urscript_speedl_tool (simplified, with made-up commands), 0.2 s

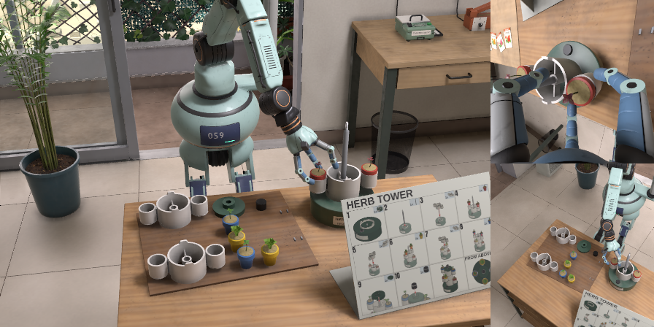R 202 980 1561, 53 82 -21, -76 57 30, 78, tips 0 -48 147, 40 23 147, -40 22 147. Base. Camera 1142, -1 52 85, 100 2 0

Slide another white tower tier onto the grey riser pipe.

speedl(in_tool([0.000, 0.000, 0.000, 0.00, 0.00, 0.00]), a=5)
rq_move(120)
set_thumb([0.000, 0.005, 0.000])
set_index([-0.005, 0.000, 0.002])
set_middle([0.000, 0.000, 0.000])
set_base([0.000, 0.000, 0.00])
